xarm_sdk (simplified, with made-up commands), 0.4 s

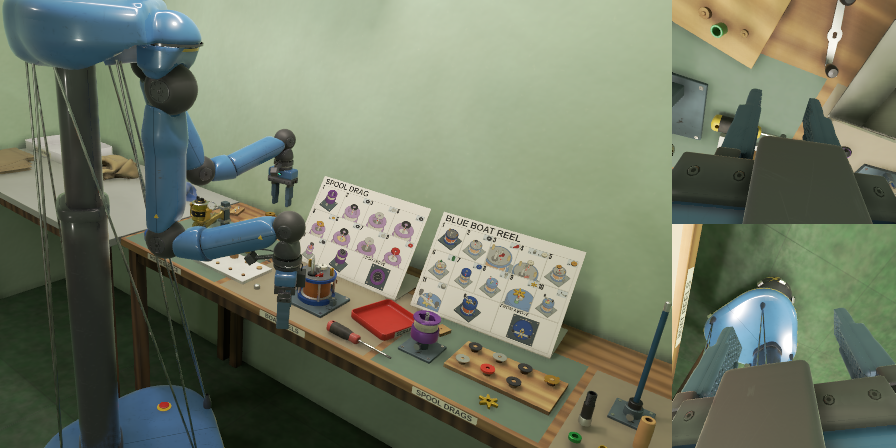R 316 -383 130, 0 0 -100, -36 -93 0, 94. L 523 325 152, 0 -1 -100, 66 -75 1, 43. Base. Camera -90 -1574 862, 37 85 -36, 93 -37 8
right.set_servo_cartesian([315.6, -382.6, 130.0, 180.0, 0.0, -21.2])
right.set_gripper_position(850)
left.set_servo_cartesian([522.7, 325.0, 151.7, 179.6, 0.3, 41.5])
left.set_gripper_position(392)
base.move(0.0, 0.0, 0.0)

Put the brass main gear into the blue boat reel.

right.set_servo_cartesian([315.7, -382.5, 130.0, 179.9, 0.0, -21.2])
left.set_servo_cartesian([521.0, 422.4, 149.9, 180.0, 0.2, 45.7])
